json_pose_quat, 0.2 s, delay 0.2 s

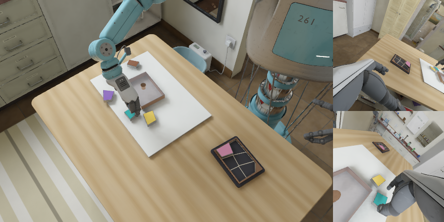R 417 -504 883, 0 1 -100, 58 82 1, 31, tips 15 15 125, 15 79 126, 6 43 74. L 308 70 939, -21 -85 -49, -93 2 36, 96, tips 15 12 123, 21 -106 124, 4 -106 125. Base. Camera 900 -203 1667, -53 -19 -82, -33 94 0
{"right": {"position": [0.417, -0.504, 0.883], "rotation": [0.000, 0.302, 0.953, 0.005], "gripper": 0.031, "thumb": [0.015, 0.015, 0.125], "index": [0.015, 0.079, 0.126], "middle": [0.006, 0.043, 0.074]}, "left": {"position": [0.308, 0.070, 0.939], "rotation": [0.455, 0.663, -0.552, 0.219], "gripper": 0.096, "thumb": [0.015, 0.012, 0.123], "index": [0.021, -0.106, 0.124], "middle": [0.004, -0.106, 0.125]}, "base": [0.000, 0.000, 0.000]}

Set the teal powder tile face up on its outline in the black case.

{"right": {"position": [0.417, -0.506, 0.880], "rotation": [0.002, 0.303, 0.953, 0.000]}}
